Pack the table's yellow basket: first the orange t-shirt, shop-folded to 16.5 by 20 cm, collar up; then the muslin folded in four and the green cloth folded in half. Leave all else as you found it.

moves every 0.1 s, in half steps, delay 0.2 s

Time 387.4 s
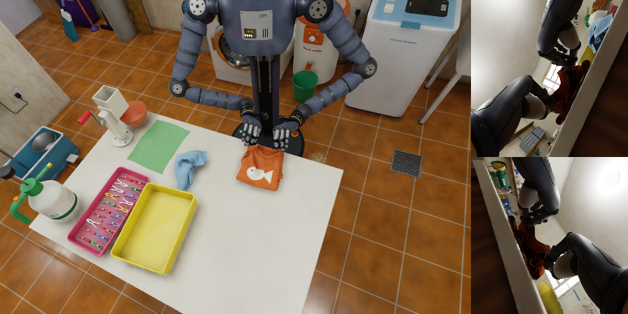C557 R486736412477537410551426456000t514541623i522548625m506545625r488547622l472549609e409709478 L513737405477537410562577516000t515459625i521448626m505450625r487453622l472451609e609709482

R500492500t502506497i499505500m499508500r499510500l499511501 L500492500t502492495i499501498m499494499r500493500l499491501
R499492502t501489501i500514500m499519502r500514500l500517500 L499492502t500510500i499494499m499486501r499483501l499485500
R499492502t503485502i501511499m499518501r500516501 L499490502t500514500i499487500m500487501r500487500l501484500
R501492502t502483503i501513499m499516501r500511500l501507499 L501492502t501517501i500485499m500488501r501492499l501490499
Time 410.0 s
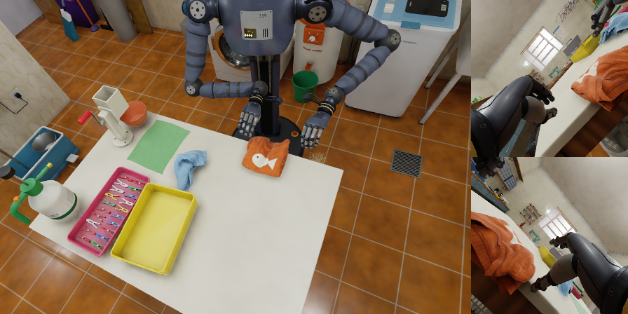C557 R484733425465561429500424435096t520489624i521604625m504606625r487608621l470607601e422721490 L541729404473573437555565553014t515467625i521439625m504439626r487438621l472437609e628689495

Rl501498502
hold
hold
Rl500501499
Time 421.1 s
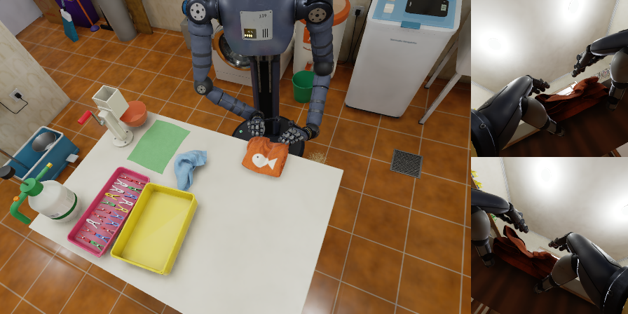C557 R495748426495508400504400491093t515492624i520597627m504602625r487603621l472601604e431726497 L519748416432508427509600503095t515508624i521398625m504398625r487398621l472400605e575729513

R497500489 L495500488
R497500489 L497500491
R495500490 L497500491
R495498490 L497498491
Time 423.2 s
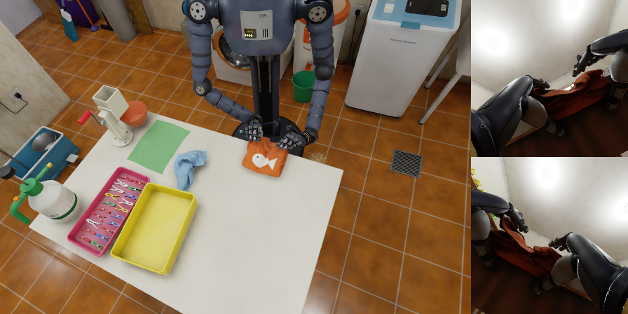C557 R492748420495508400504400491093t515492624i520597627m504602625r487603621l472601604e431725494 L516748410432508427509600503095t515508624i521398625m504398625r487398621l472400605e575729507

R503490505 L500490506
R502490507 L502490507
R502490507 L504492507
R502492509 L504490507
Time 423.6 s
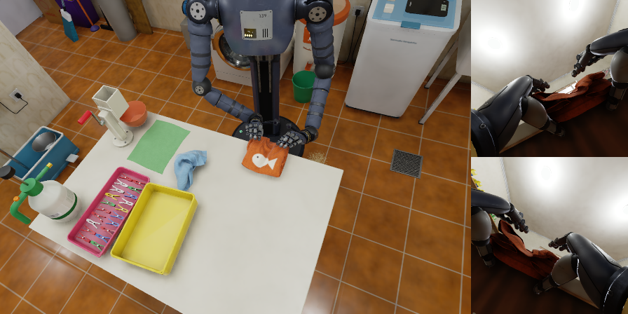C557 R493746421495509400504400491093t515492624i520597627m504602625r487603621l472601604e430725494 L517746411433508426509600503095t515508624i521398625m504398625r487398621l472400605e576729509

R502492509 L504492507
R504492507 L502492507
R504490507 L502492507
R502490507 L502490507
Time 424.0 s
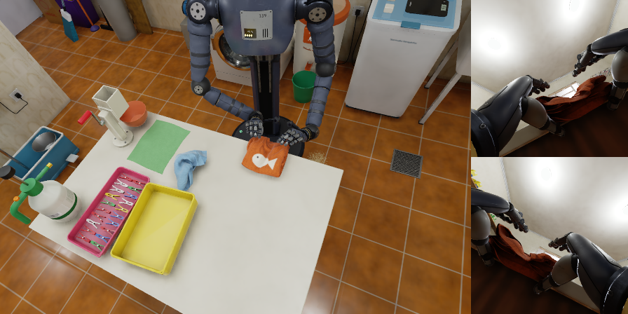C557 R493744423495509400504400491093t515492624i520597627m504602625r487603621l472601604e429725495 L517744412433508426509600503095t515508624i521398625m504398625r487398621l472400605e577729511

R500490506 L502490507
R503490505 L502490507
R503490505 L503490505
R503490505 L503490503
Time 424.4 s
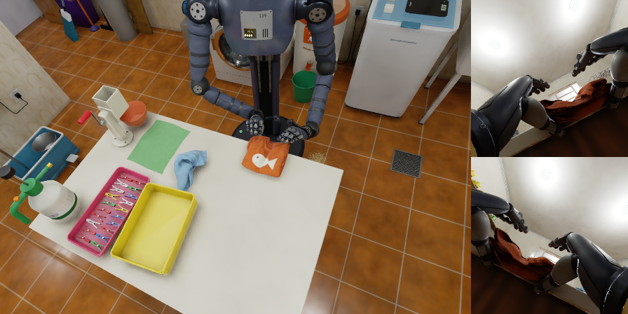C557 R494742424495509400504400491093t515492624i520597627m504602625r487603621l472601604e427725496 L518742414433508426509600503095t515508624i521398625m504398625r487398621l472400605e578728513

R501490504 L501488502
R499490502 L501488504
R499492502 L501492504
R500494500
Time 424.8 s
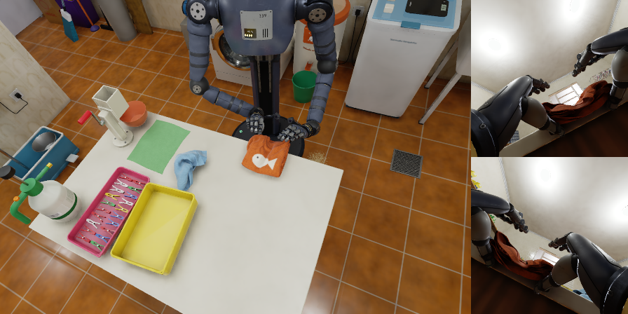C557 R494740425495509400504400491093t515492624i520597627m504602625r487603621l472601604e426725496 L518740414433508426509600503095t515508624i521398625m504398625r487398621l472400605e579728514

L500498500
hold
hold
hold
Rt500502500m500498500r500498500 Lt500498500i500501500m500502500r500502500l500502501
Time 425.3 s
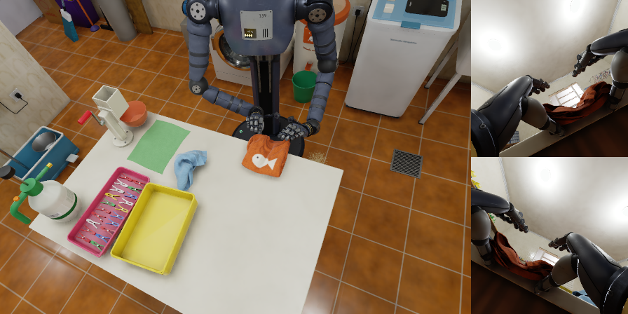C557 R494739425495508400504400491093t515492624i520597627m504602625r487603621l472601604e426725496 L518739415433508426509600503095t515508624i521398625m504398625r487398621l472400605e580728515

R502502501t500506500i501502499m500495500r500494500l500498501 L500502500t500495500i500505500m500505500r500505500l500505502
R502504501m500495500 L500504500t500495500i500505500r500505500l500505502
R499504502t500505500m500495500r500494500 L500504500t500495500i500504500m500505500r500505500l500505502
R498504501t500505500m500495500r500494500 Lt500495500i500504500m500505500r500505500l499506502
R500504500t500506500i500504498m500495500r500494500l500499501 L500502500t500495500i500505500m500505500r500505500l499506501
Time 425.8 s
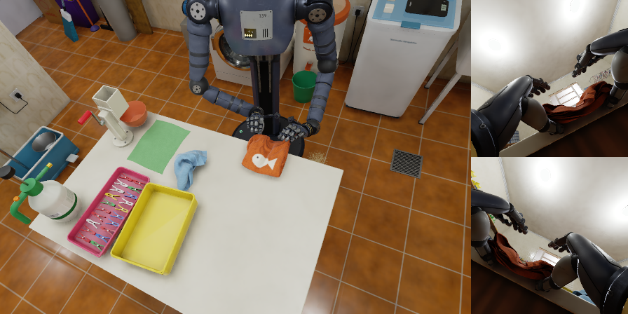C557 R494740425495508400504400491083t515498624i521595627m504597625r487597621l472600605e427725496 L518740415433508426509600503084t515502624i521404625m504403625r487403621l473409608e579728515

R500504500t500506500i500509498m500495500r500494500l500503499 L500504500t500495500m500505500r500505500l499503500
Rt500505500m500495500r500494500 Lt500495500i500504500m500505500r500505500l500499499
R500502500t500505500m500495500r500494500 L500502500t500495500i500504500m500505500r500505500l499497498
R500504500t500505500m500495500r500495500l500502499 L500504500t500495500i500505500m500505500r500505500l499497498
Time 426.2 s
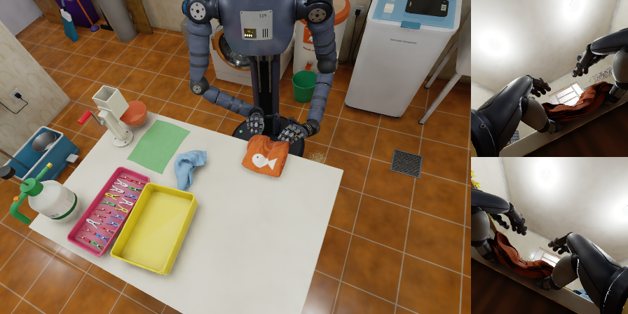C557 R494740425495508400504400491076t515504624i521600626m504591625r487589621l472601604e427725496 L518740415433508426509600503072t515496624i521409625m504409625r487409621l473417611e579728514

Rt500505500m500495500r500495500l500502499 Lt500495500i500504500m500505500r500505500l499497498
R500502500t500505500m500495500r500495500l500502499 L500504500t500495500i500505500m500505500r500505500l499492498
R500504500t500504500m500495500r500495500 Lt500495500i500505500m500505500r500505500
Rt500504500m500495500r500495500 L500502500t500496500i500505500m500505500r500505500
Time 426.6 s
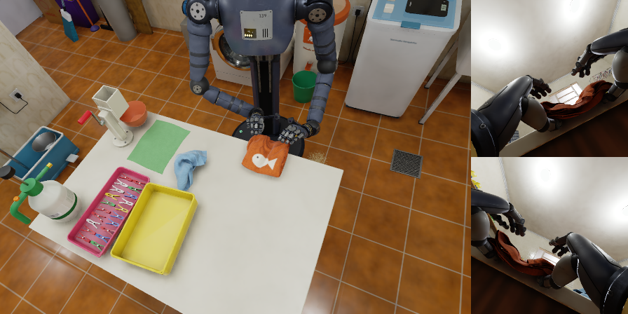C557 R494741425495508400504400491068t515510624i521602625m504585625r488582621l472604603e427725496 L518741415433508426509600503061t515491624i521414625m504416625r487415621l473416611e579728514

R500504500t500503500m500495500r500495500 L500502500t500496500i500505500m500505500r500505500
Rt500503500m500495500r500495500 L500504500t500496500i500505500m500505500r500505500
R500502500t500503500m500495500r500495500 L500504500t500496500i500505500m500505500r500505500
R500502500m500495500r500495500 Lt500496500i500505500m500505500r500505500
